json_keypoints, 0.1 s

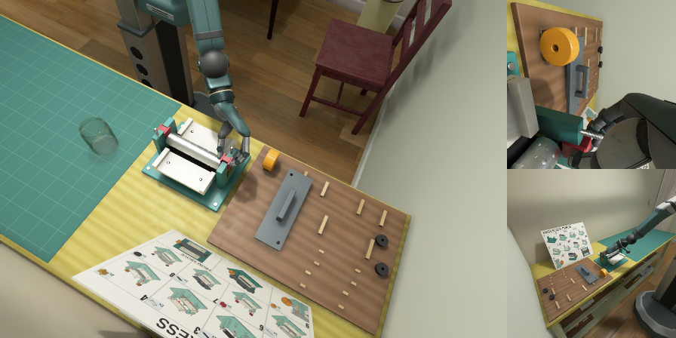R 541 -483 134, 4 -78 -62, 100 5 1, 24, tips 23 33 125, 22 70 127, 4 73 125. Base. Camera 727 -799 790, -14 44 -89, 88 47 9
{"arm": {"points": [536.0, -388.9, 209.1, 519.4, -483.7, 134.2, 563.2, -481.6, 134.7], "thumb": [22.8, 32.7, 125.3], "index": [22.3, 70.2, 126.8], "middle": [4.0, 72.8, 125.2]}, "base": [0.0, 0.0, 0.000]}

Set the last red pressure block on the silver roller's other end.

{"arm": {"points": [536.5, -388.0, 198.0, 527.2, -482.5, 123.2, 556.2, -481.1, 123.5], "thumb": [23.4, 41.5, 123.1], "index": [21.8, 62.4, 125.2], "middle": [4.0, 73.0, 125.2]}, "base": [-0.1, 0.0, 0.000]}
